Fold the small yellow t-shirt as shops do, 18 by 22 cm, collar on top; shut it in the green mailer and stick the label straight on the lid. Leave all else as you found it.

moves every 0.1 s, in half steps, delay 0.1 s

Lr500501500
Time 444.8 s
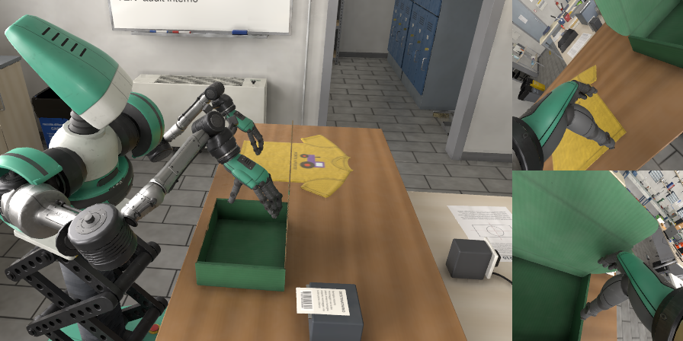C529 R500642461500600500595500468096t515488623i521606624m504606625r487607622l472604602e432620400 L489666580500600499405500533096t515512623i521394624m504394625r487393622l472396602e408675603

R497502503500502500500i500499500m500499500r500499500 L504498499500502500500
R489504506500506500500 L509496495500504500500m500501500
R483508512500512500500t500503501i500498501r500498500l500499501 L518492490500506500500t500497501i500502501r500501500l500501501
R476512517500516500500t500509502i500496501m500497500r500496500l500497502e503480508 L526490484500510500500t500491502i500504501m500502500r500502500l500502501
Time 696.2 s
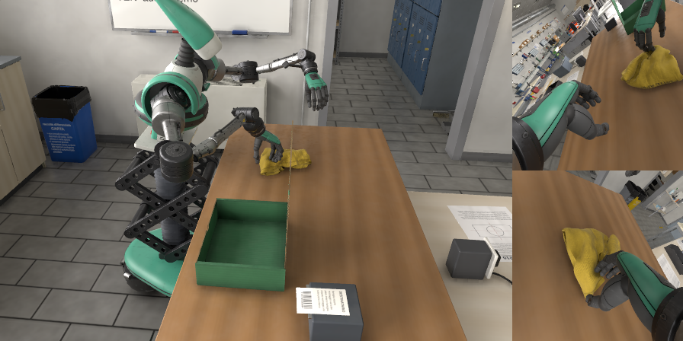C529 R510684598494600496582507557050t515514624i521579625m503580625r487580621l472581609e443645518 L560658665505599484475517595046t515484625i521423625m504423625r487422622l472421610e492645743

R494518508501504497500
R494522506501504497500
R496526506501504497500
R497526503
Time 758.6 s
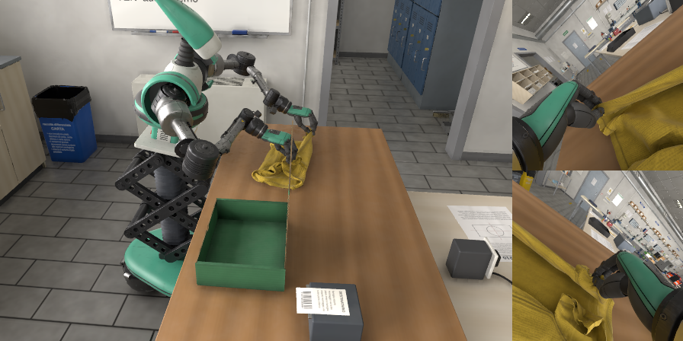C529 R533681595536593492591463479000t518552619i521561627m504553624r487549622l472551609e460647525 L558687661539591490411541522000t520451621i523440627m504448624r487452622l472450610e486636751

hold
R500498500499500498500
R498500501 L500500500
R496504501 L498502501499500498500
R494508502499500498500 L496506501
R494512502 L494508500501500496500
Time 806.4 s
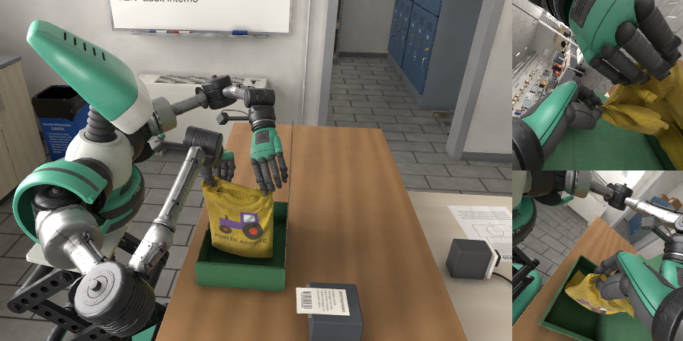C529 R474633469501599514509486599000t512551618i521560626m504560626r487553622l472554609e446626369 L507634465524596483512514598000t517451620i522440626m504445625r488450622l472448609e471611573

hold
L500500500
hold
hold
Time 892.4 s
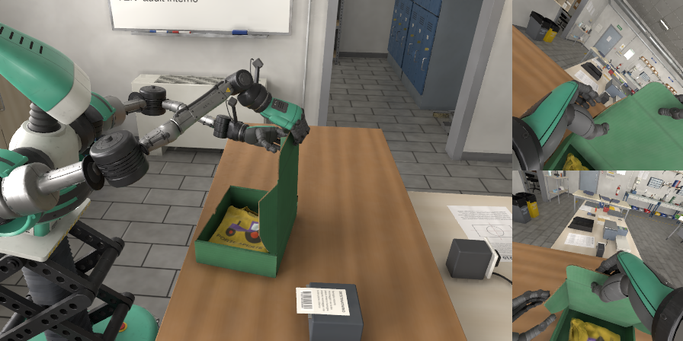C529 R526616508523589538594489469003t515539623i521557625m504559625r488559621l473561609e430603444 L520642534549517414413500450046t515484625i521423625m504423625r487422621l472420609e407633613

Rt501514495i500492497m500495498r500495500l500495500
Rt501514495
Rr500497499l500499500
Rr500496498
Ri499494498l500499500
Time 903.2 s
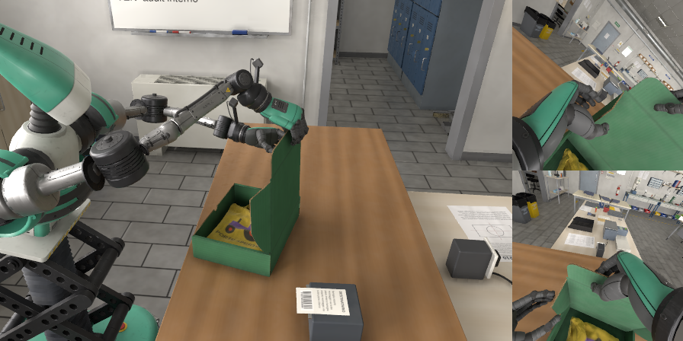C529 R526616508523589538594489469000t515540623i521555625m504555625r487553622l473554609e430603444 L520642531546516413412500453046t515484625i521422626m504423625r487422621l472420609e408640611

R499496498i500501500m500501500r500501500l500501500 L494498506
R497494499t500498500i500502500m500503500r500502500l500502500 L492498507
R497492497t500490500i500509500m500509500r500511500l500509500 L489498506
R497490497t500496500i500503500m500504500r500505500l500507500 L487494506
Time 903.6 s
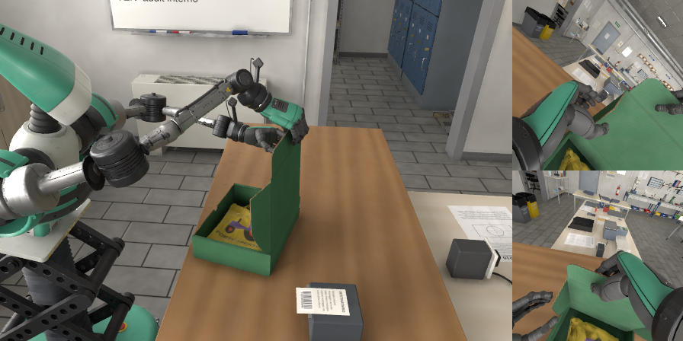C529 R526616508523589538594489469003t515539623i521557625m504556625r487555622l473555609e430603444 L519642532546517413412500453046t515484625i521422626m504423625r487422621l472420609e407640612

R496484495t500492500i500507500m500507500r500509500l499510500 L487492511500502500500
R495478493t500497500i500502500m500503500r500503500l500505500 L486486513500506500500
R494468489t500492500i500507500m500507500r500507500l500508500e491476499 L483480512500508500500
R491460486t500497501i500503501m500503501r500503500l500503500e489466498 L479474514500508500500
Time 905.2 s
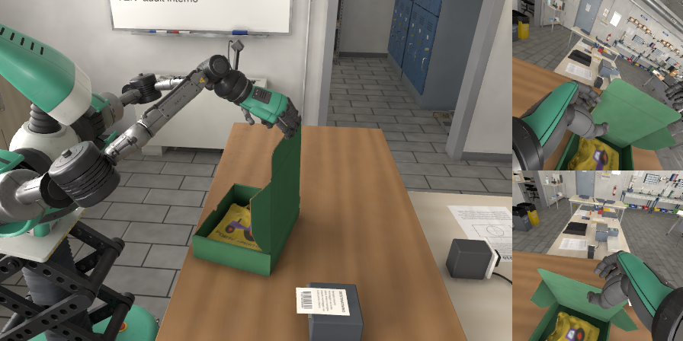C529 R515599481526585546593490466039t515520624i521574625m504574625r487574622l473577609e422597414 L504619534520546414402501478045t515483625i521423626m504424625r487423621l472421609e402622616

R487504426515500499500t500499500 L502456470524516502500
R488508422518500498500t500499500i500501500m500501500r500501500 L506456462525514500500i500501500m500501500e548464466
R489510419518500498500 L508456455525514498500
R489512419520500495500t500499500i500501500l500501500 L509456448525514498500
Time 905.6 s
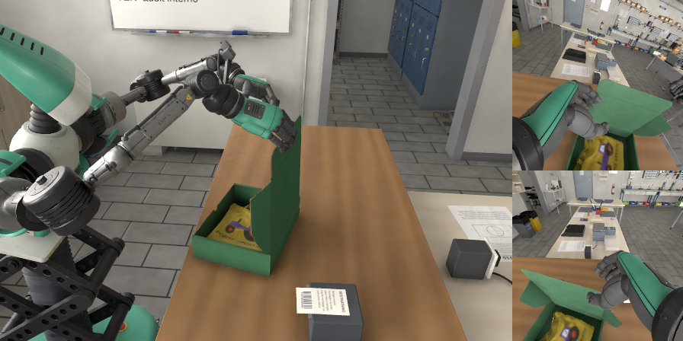C529 R512599466527580554593492464041t515519624i521575625m504575625r487575622l473577609e416602399 L504611529509561422401502490044t515482625i521423626m504424625r487423621l472422609e411617610

R490516423520500495500e457532439 L511462445525516498500
R491520425520502495500t500499500i500501500m500501500r500501500l500501500 L512468443525516498500t500499500r500501500
R491522427520500497500 L514476442523514498500
R491524427522500497500t500499500i500501500l500501500 L516480442520512497500i500501500l500501500
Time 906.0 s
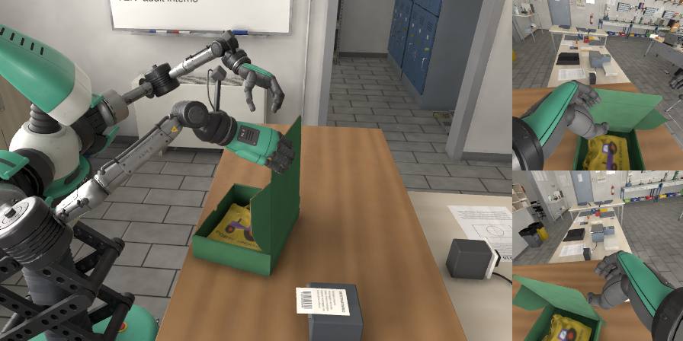C529 R510602450530570564593494463043t515518624i521576625m504576625r487576622l473578609e408609386 L506603518502574433400504502043t515482625i521424626m504424625r487423621l472422609e422609600

R493534426523500494500 L517486439518512496500
R494544428525500491500t500499500 L520488436515512495500m500501500r500501500
R495556430527500493500 L523490433515512495500e529470433
R496560434527500493500i500501500m501501500r500501500l500501500 L524492435517512494500t500499500
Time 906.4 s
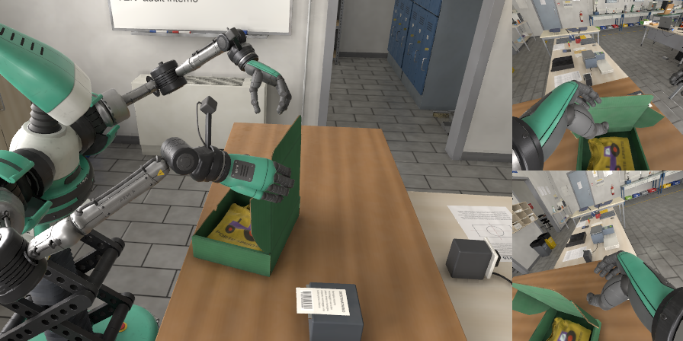C529 R508609435533558575592496462044t515517624i521576625m503577625r487577622l473579609e398619377 L509600506498583444401506512042t515482625i521425626m504425625r487424621l472422609e430604587

R497562444527500493500 L518492437517512494500
R499562456525500491500 L514496442515510495500
R501560468523500492500 L512498449511508494500
R502558476521500493500 L508502455507508495500
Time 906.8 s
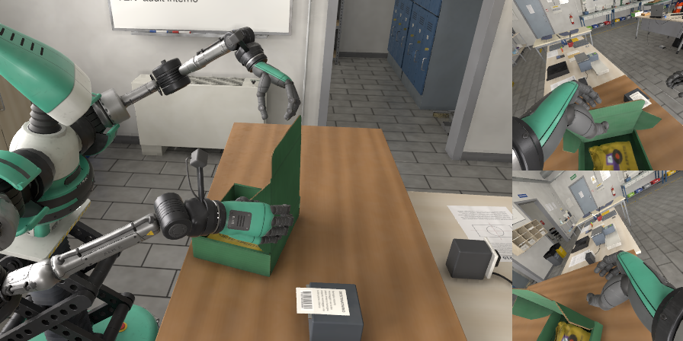C529 R508621424536541584592498461045t514517624i521577625m504577625r487578622l473580609e389627372 L513600493497589454403507521041t515481625i521425626m504425625r487425621l472423609e435598572

R502556480520500495500 L505504460505508496500
R500556483520500495500 L504506463505508496500
R502550487517500494500 L504508469505506496500
R504544492513500495500 L502510474503504497500
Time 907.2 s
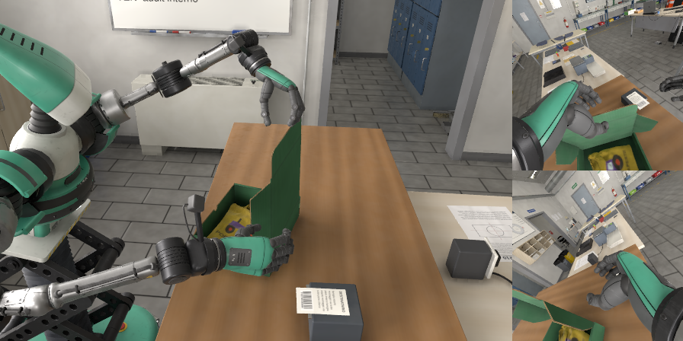C529 R509632419538527589592500461045t515517624i521577625m504577625r487578622l473580609e385634371 L515600485497591459404509527041t515481625i521425626m504425625r487425621l472423609e437598563

R503532497509500497500 L500508483503504497500
R502524499508500497500e499512503 L499506490
R500512500 L499502496
L497500499500500500500
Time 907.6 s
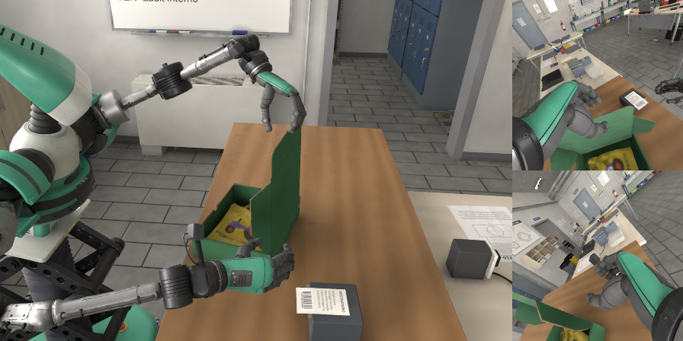C529 R510640418538518590592500461045t514517624i521577625m504577625r487578622l473580609e385639371 L515602481497592461405510530041t515481625i521425626m504425625r487425621l472423609e437598560

hold
hold
L499502498t500499500i500502500r500501500l500502500
L499508496t500497500i500503500m500503500r500502500l500503500
L500516494t500496499i500503499m500501500r500503500
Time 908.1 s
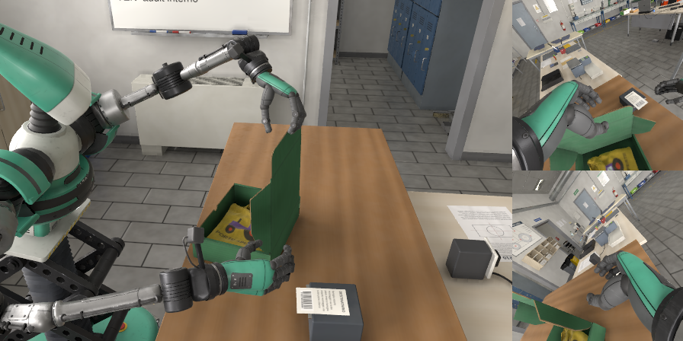C529 R510640418538518591592500461045t514517624i521577625m504577625r487578622l473580609e385639372 L515603480497592461405510530040t515481625i521425626m504425625r487425621l472423609e437598560

L499522492t500491499i500506499m500503500r500505500l500504500
L499526490t499497500i500503500m500504500
L498530488t500498500i500502500m500501500r500506500l500506500
L497532486i500501500m500502500r500501500l500502500e500504506
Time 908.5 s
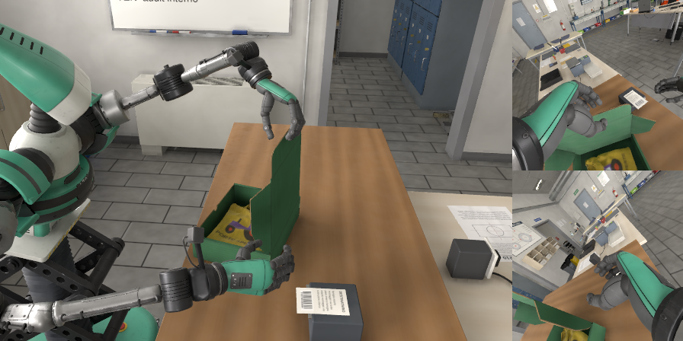C529 R510640418538518591592500461045t514517624i521577625m504577625r487578622l473580609e385639372 L515607478497592461405510530029t515474624i521431625m504429625r487430621l472427609e438600561

L497532486t500497500i500505500m500505500r500504500l500505500e503506503
L498528488m500505500r500504500l501505500e503508503
L499524490t500497500i500505500m500505500
L499516492t500496500i500504500m500505500r500504500l500504500
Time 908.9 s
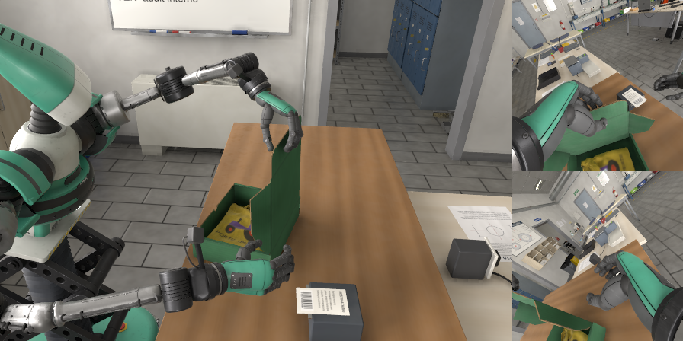C529 R510640418538518591592500461045t514517624i521577625m504577625r487578622l473580609e385639371 L514614476497592461405510530024t515473624i521434625m504433625r487434621l472433609e439602562

L500514494l500502500
Lt500499500i500501500m500501500
L500502500t500496499i500503499m500501499
Lt500499500i500502500m500502500r500502500l500502500
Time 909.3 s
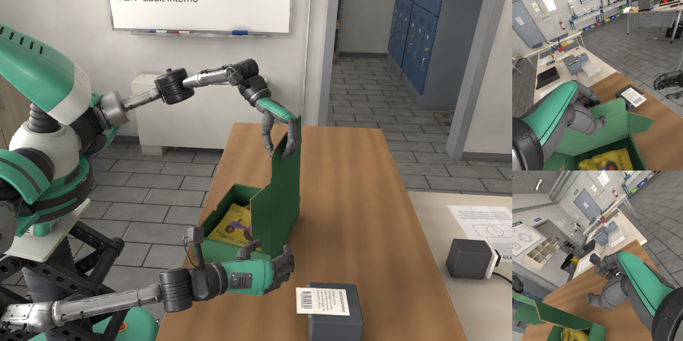C529 R510640418538518591592500461045t514517624i521577625m504577625r487578622l473580609e385639372 L514617474497592461405510530016t515469624i521438625m504438625r487438621l472436609e439603562

Lt500497500i500504500m500505500r500504500l500503500
Lt500498501
Lt500497500i500502500
Lt500496499i500503499
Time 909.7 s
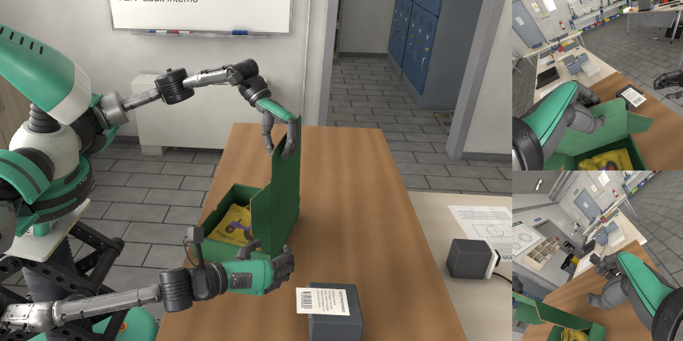C529 R509640418538518591592500461045t514517624i521577625m504577625r487578622l473580609e385639372 L514617474497592461405510530010t516467624i521442625m504441625r487441621l472439609e439603562

Lt499498500i499500500
Lt500497499i500502499r500505500l500505500
Lt500500501i500500501m500502500r500502500l500501500
Lt500497500i500503500m500505500r500505500l500504500
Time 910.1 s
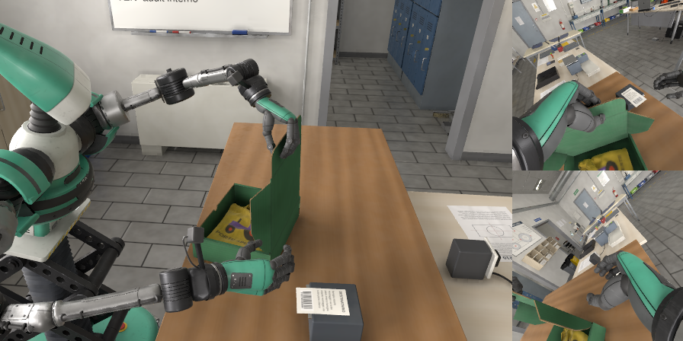C529 R510640418538518591592500461045t514517624i521577625m504577625r487578622l473580609e385639372 L514617474497592461405510530005t515463624i521444625m504442625r487444621l472441609e439603562

Li500503501r500504500l500505500
Lt500496500i500505500m500505500l500504500
Lt500499500i500501500m500501500r500501500l500505500
Lt501492497i500503498m500501499r501502499
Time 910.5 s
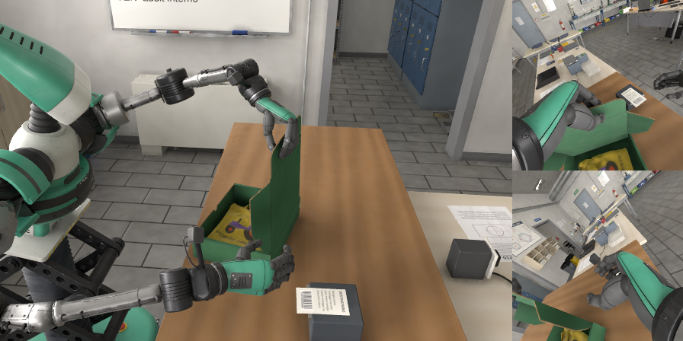C529 R510640418538518591592500461045t514517624i521577625m504577625r487578622l473580609e385639372 L514617475497592461405510530001t515463625i521447626m504447626r487447622l472446609e439603562

Lt501485494i500505497m500502498r501503499l501502500
Lt502482493i499507497m500503498
hold
Lm501504498
hold
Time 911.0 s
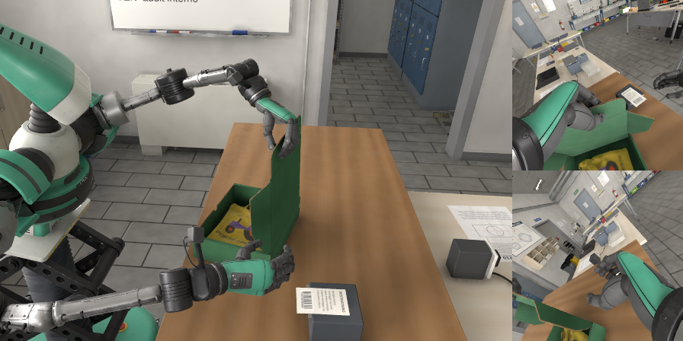C529 R510640418538518591592500461045t514517624i521577625m504577625r487578622l473580609e385639372 L514617474497592461405510531000t515461624i520448625m504447625r487447622l472446610e439603562

hold
hold
L499498498500498500500
L501498496500496500500
L501498491500494500500
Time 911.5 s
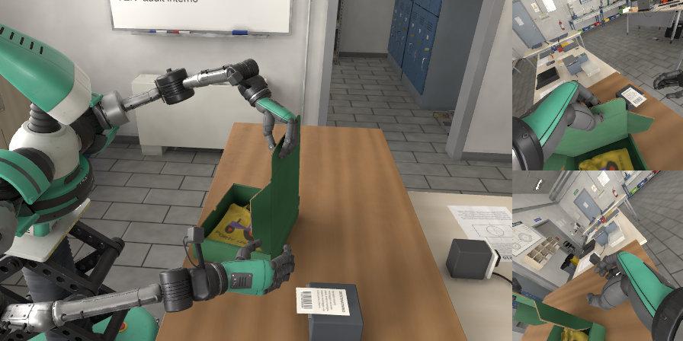C529 R510640418538518591592500461045t514517624i521577625m504577625r487578622l473580609e385639372 L514617474497592461405510530000t515461624i520448625m504447625r488447622l472447610e439603562

L502498489500492500500
L504498486500490500500
L505498485500490500500
L505500485500490500500
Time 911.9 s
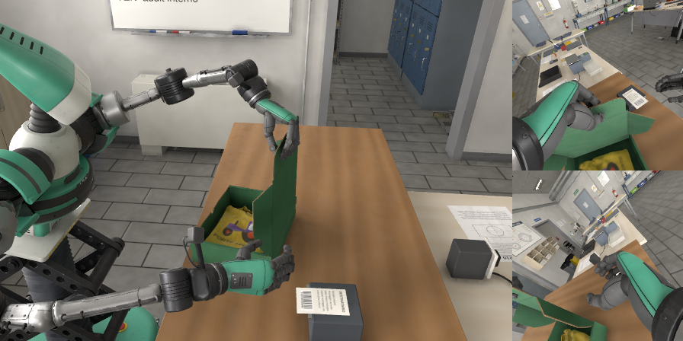C529 R510640418538518591592500461045t514517624i521577625m504577625r487578622l473580609e385639372 L515617472499592461404510526000t515461624i520448625m504447625r488447622l472447610e439602560

L505498485500488500500
L506498487500488500500
L505498485500490500500
L505498485499490498500
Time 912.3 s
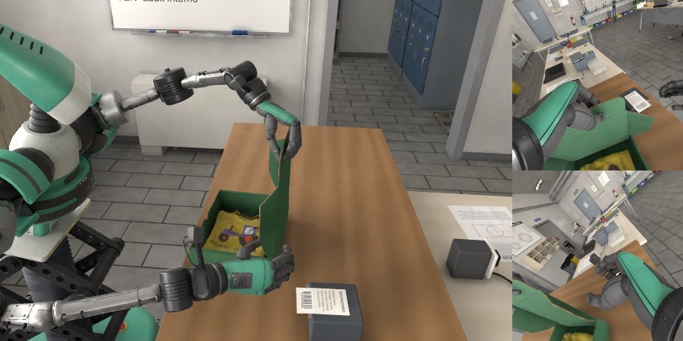C529 R510640418538518591592500461045t514517624i521577625m504577625r487578622l473580609e385639372 L516617469502592461402510519000t515461624i520447625m504447625r488448622l472447609e439601556

L505498485499488498500
L504498486500488500500
L504498486500490500500
L504498486500490500500
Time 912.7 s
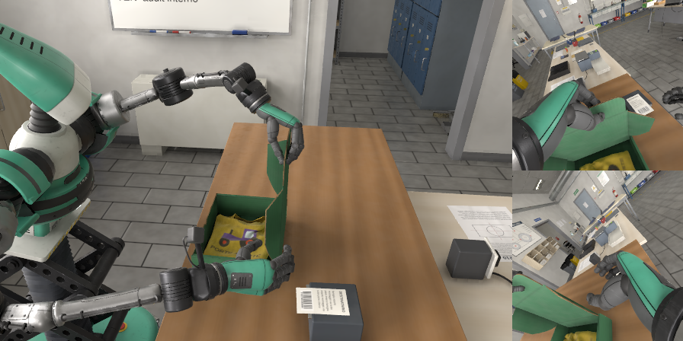C529 R510640418538518591592500461045t514517624i521577625m504577625r487578622l473580609e385639372 L518617466505592461401510511000t515461624i520447625m504447625r488448622l472447609e439600552

L504498488500492500500i500507497m500503499r500503498l500502499
L503498490500494500500
L502498495498494501500
hold
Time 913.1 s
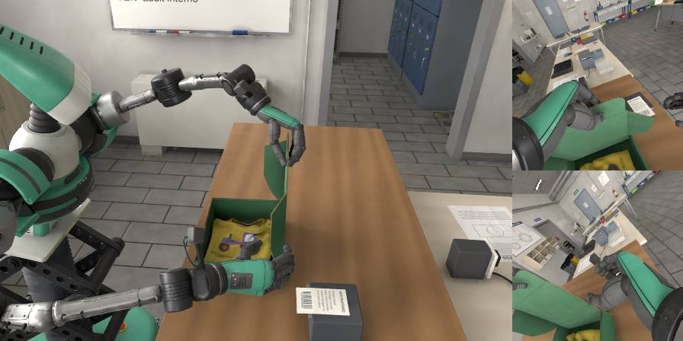C529 R510640418538518591592500461045t514517624i521577625m504577625r487578622l473580609e385639372 L519617464507592462401510506000t515461624i520447625m504447625r487448621l472448609e439599548

hold
hold
hold
hold
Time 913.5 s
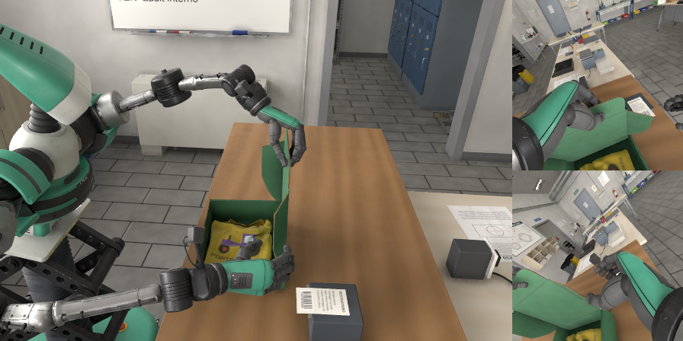C529 R510640418538518591592500461045t514517624i521577625m504577625r487578622l473580609e385639372 L519617464507592461401510505000t515461624i521447625m504447625r487448621l472448609e439599548

hold
Re501514502
R499498503e502528506
Re503536508
Re503536509
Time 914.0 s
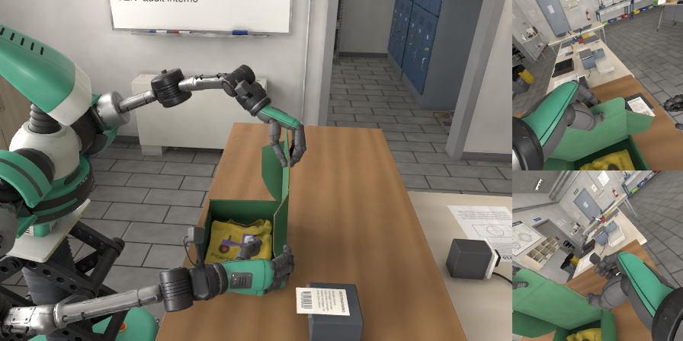C529 R510640418538518591592500461045t514517624i521577625m504577625r487578622l473580609e385641372 L519617464507592461401510505000t515461624i521447625m504447625r487448621l472448609e439599548

Re505540513 Lt501485494r501501500
R500498500e506542517
R500498500e507544519
R500498500499500498500e508548523
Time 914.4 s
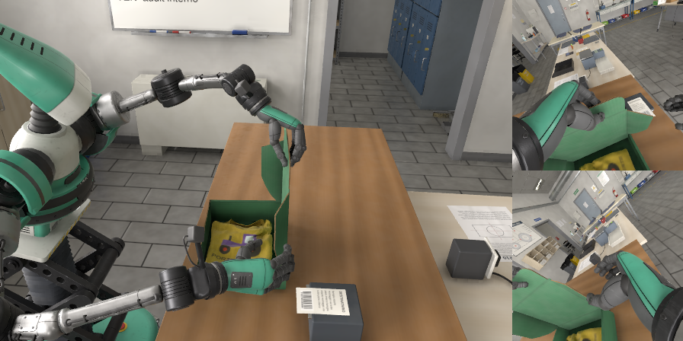C529 R510640418538518591592500461045t514517624i521577625m504577625r487578622l473580609e385649375 L519616464507592461401510505000t515460624i521447625m504447625r488448622l472448609e439599548

R501498502e511548526
R501500504e510536522
R503502509e510522516
R505500513500498500500
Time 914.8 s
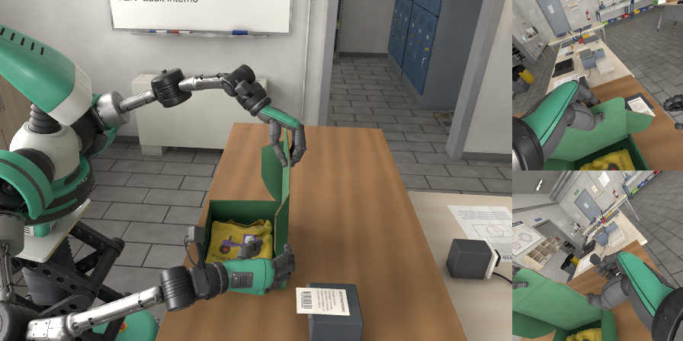C529 R510640418538518591592500461045t514517624i521577625m504578625r487578622l473580609e387658379 L519617464507592461401510505000t515460624i521447625m504447625r488448622l472448609e439599548

R507502519
R507502521500496500500
R507502525500496500500
R505502526500496500500
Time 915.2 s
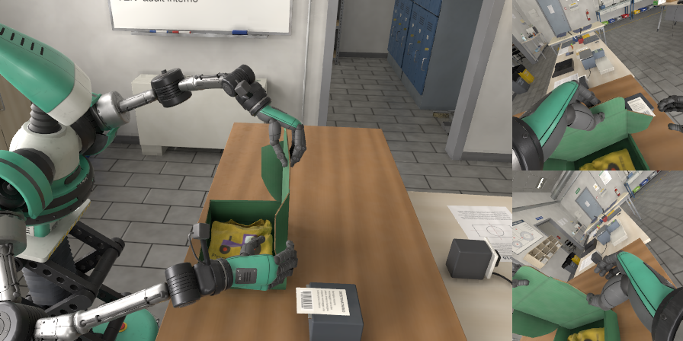C529 R511641422536518591593500463045t514517624i521577625m504578625r487578622l473580609e390660381 L519617464507592461401510505000t515460624i521447625m504447625r488448622l472448609e439599548

R505500526500496500500
R505500526500496500500
R503500527500496500500
R501500527
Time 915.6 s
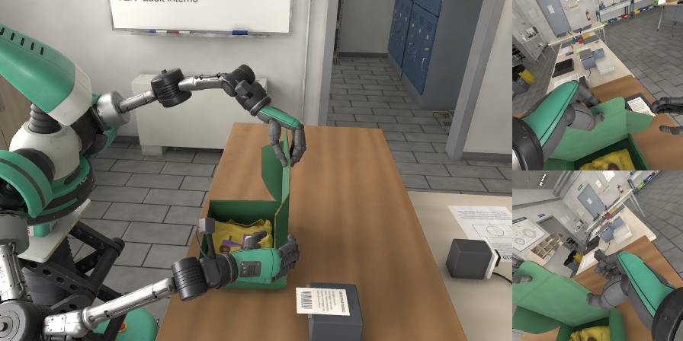C529 R512641428534518592594500466045t514517624i521577625m504578625r487578622l473580609e392661383 L519617464507592461401510505000t515460624i521447625m504447625r488448622l472448609e439599548

R499500528
R495500527
R491500529
R490500527
